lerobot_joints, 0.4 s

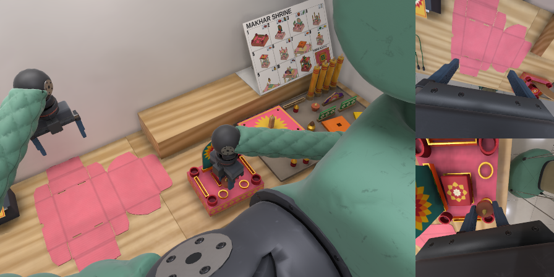R joints 20 32 -53 118 35 -101 144, 528 -88 115, 0 0 -100, -100 -10 0, 34. L joints 50 44 -51 96 63 -101 40, 809 304 317, 0 0 -100, 0 -100 0, 110. Torso joints 945. Base. Camera 7 294 1043, 57 -35 -74, -56 -83 -4
{"right_j1.pos": 19.7, "right_j2.pos": 32.2, "right_j3.pos": -52.8, "right_j4.pos": 118.0, "right_j5.pos": 35.4, "right_j6.pos": -101.5, "right_j7.pos": 144.0, "right_grip.pos": 31, "left_j1.pos": 50.5, "left_j2.pos": 43.8, "left_j3.pos": -50.9, "left_j4.pos": 96.5, "left_j5.pos": 63.1, "left_j6.pos": -101.0, "left_j7.pos": 40.3, "left_grip.pos": 100, "t1.pos": 945.0, "forward.pos": 0.0, "left.pos": 0.0, "turn_left.pos": 0.0}

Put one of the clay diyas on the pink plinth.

{"right_j1.pos": 19.3, "right_j2.pos": 30.6, "right_j3.pos": -54.2, "right_j4.pos": 116.2, "right_j5.pos": 33.3, "right_j6.pos": -100.1, "right_j7.pos": 144.3, "right_grip.pos": 22, "left_j1.pos": 50.5, "left_j2.pos": 43.8, "left_j3.pos": -50.9, "left_j4.pos": 96.5, "left_j5.pos": 63.1, "left_j6.pos": -101.0, "left_j7.pos": 40.4, "left_grip.pos": 100, "t1.pos": 945.3, "forward.pos": 0.0, "left.pos": 0.1, "turn_left.pos": 0.0}
